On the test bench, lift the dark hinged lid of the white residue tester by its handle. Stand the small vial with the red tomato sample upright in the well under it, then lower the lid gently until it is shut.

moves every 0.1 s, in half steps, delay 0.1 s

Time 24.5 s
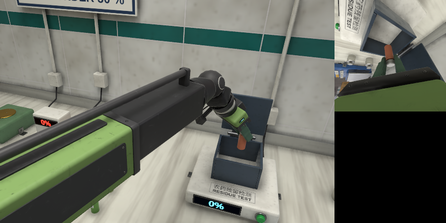C528 R569619428556578529455500589027e517567388

R500570500e507558505
R500566500e504558503
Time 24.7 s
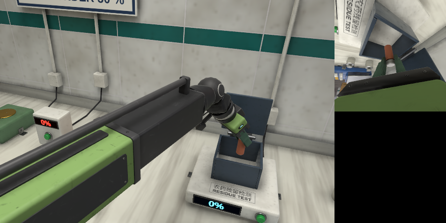C528 R569626428555578528455500589027e518575389

R500564500e502556502
R500564500e502556502
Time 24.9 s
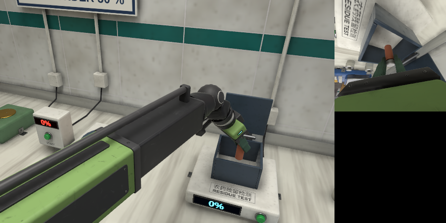C528 R569631428555579528455500589027e518580389

R500558500e498556500
R500546500e494552499
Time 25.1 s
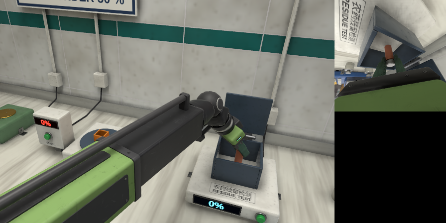C528 R569635428555579528455500589027e518582389

hold
hold
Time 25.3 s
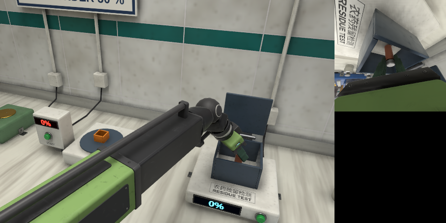C528 R569639428556578528455500589027e517587389

hold
hold
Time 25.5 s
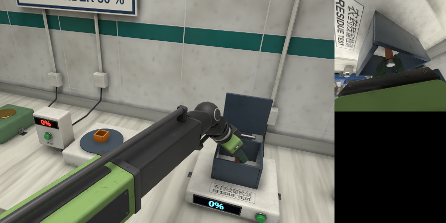C528 R569640428556577529455500589027e517589388

R500502502500500500514
hold
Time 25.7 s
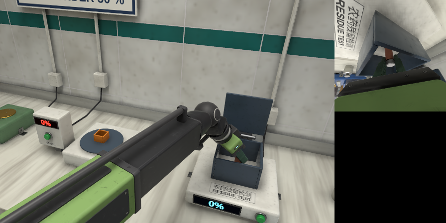C528 R569640428556577529455500589027e517589388

hold
R500500500500500500500
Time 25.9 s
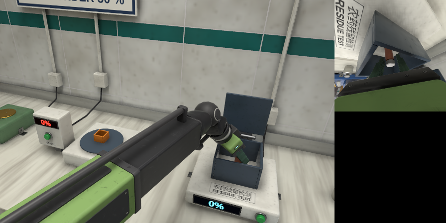C528 R569641428556578529455500589041e517589389

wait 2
R500496500
R500486500e500486500
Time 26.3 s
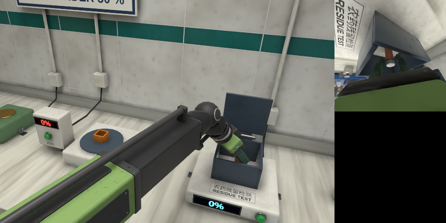C528 R569641428556578529455500589041e517589389

R500470500e500470500
R500452500e498456498
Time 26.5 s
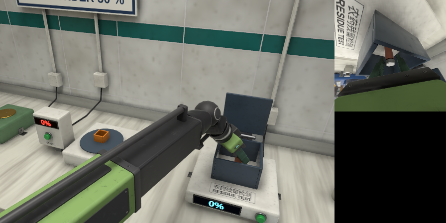C528 R569639428556578529455500589041e517588389

R500436500e494446497
R500430500e494442497
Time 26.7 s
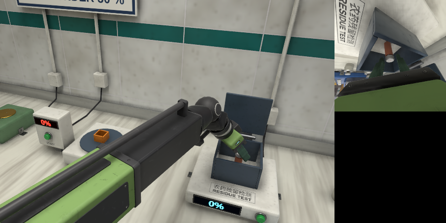C528 R569635428556577529455500589041e517585388

R498432500e494442499
R500434500e498442498
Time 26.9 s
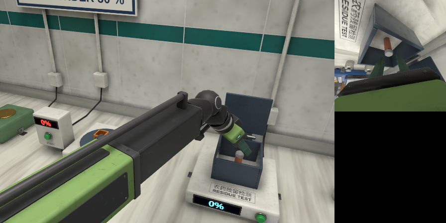C528 R569630428557577529455500589041e516580388

R500434500e498444500
R500436500e498444500
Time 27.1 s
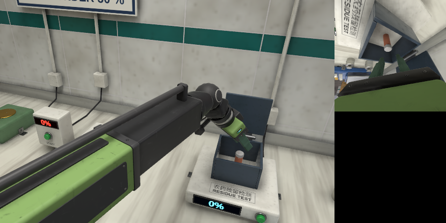C528 R569625428557576529455500589041e516575388

R500438500e500444500
R500442502e502444502
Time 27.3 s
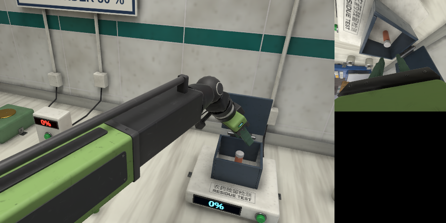C528 R569618428557576529455500589041e516567388

R500452502e507446505
R500468500e506464503
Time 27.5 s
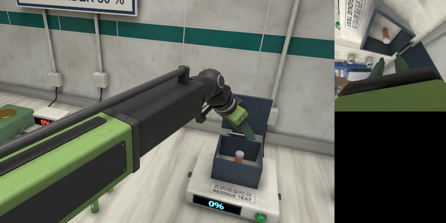C528 R569614428557577529455500589041e516562388

hold
hold
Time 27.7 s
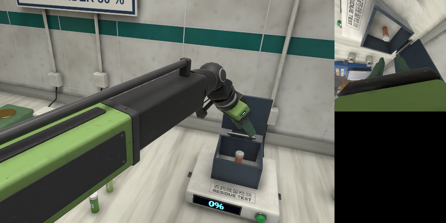C528 R569612428556578529455500589041e517561389

hold
R513486510505512491484
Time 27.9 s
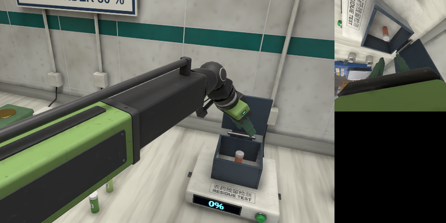C528 R569612428556578529455500589041e517560388

R525470521508524483500
R532458526511534476500
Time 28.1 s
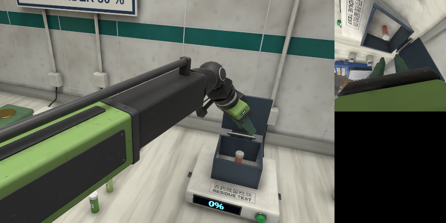C528 R570611429559576528458500591030e517560389

R531452524513538474500
R527448519513538474500
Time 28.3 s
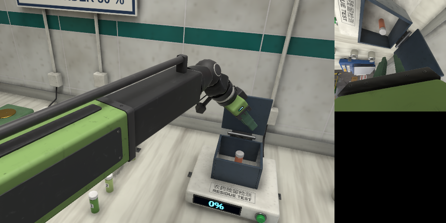C528 R573608431566571523467499595025e515560393

R522446515513538472500
R516446512513538472500
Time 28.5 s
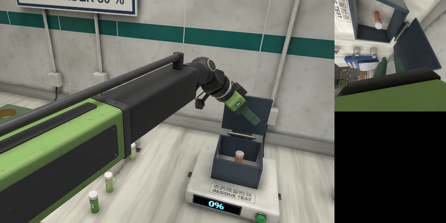C528 R575604432574565518478498598025e513560398

R509446509515538472500
R504444503515538472500
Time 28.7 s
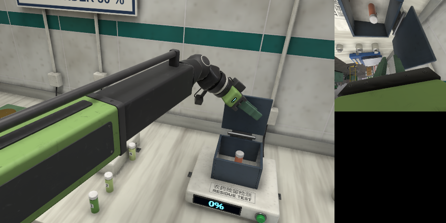C528 R577599433580559512489495599025e511560403

R498442500515538472500
R489442495513538472500
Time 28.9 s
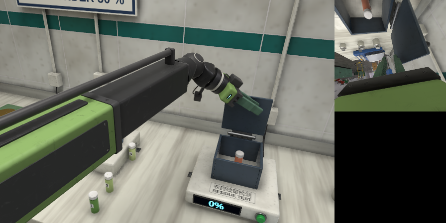C528 R577594434587550503502490599025e507560410

R483444494513538472500
R477446495513538474500
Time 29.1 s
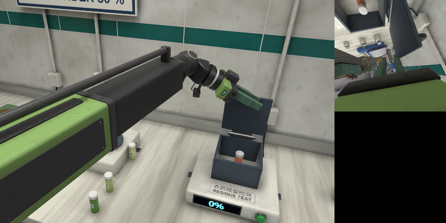C528 R576589433590543495512486598025e504560414

R475448497511536474500
R478456515509530479500
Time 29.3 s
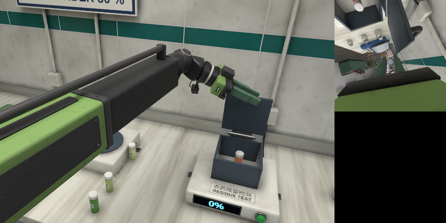C528 R574586433592538489519482596025e502560417

R486466536508524483500
R500480566
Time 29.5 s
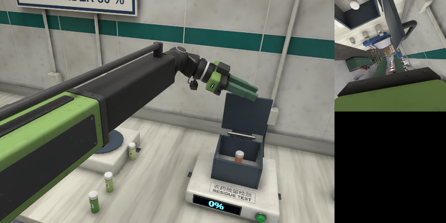C528 R572582435593532481528477593025e500560425

R511494585
R517510585502502504500
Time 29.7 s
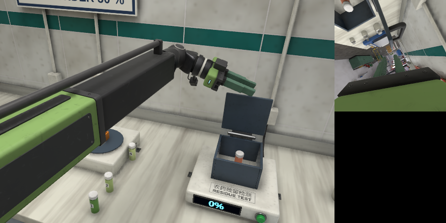C528 R572581440593531478530476592025e500560429

R516524575503498512500
R515542553506494519500
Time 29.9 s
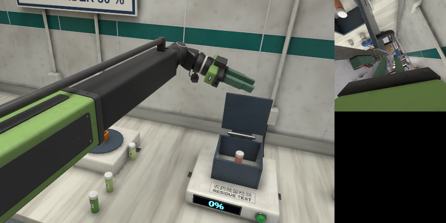C528 R574582447592532478531476592025e502560437

R512554535507492525500
R515560520509492527500
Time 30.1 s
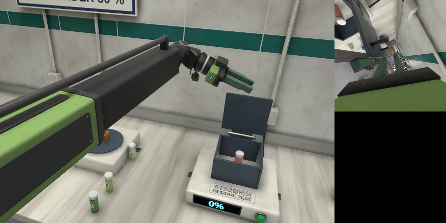C528 R575585451590538480531476592025e504560442

R514560514509492527500
R515552510509494525500
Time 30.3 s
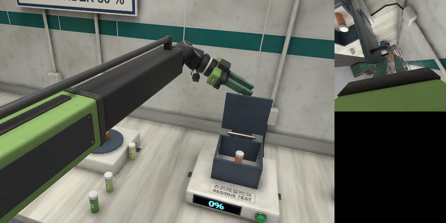C528 R576590453588545483530476592025e506560442

R513544506507494521500
R506528503
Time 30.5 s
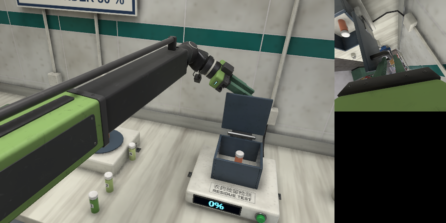C528 R578595454585551486530476592025e509560441

hold
hold
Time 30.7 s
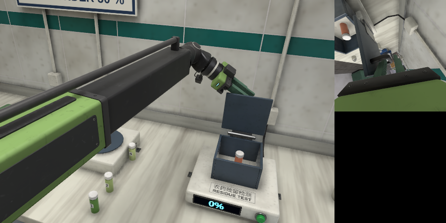C528 R578597454583555487530476592025e512560440

R500502500500500502485
hold
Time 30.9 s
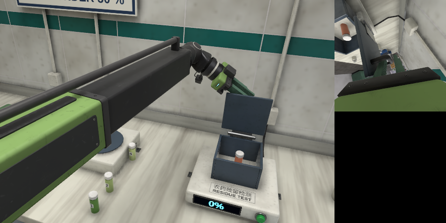C528 R578597454582555487530476592024e512560440

hold
hold
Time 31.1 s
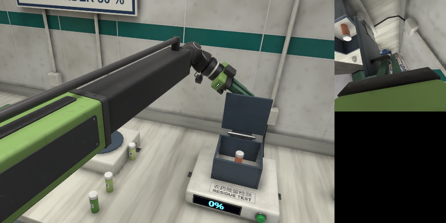C528 R578597454582555487531476592012e512560440

hold
R500500502500498500497
R500500502500498500497
R500500502500498500497
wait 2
R496498482
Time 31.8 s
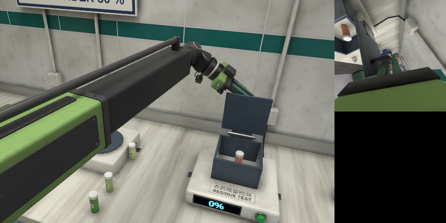C528 R578597454582555487531476592012e512560440

R490496465500498498500
R483496446498500498500
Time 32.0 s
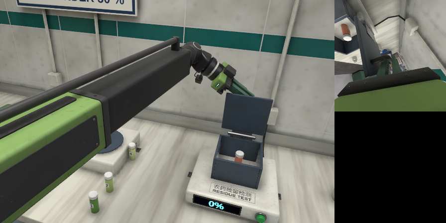C528 R578597453582555487531476592012e512560440

R482498438
R481504432498498502500
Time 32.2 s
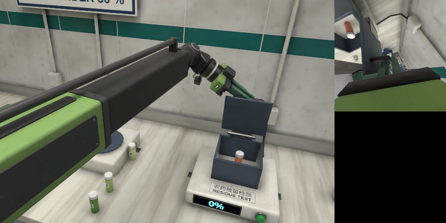C528 R576597448583555487531476592012e510560436

R481510430499496504500
R481518430501496510500
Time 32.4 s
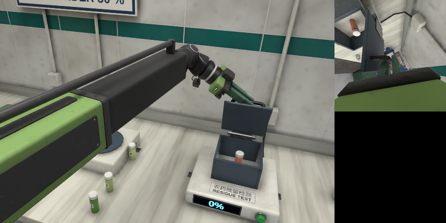C528 R574597443582555487531476592012e509560431

R481524432502496512500
R484530436502496516500
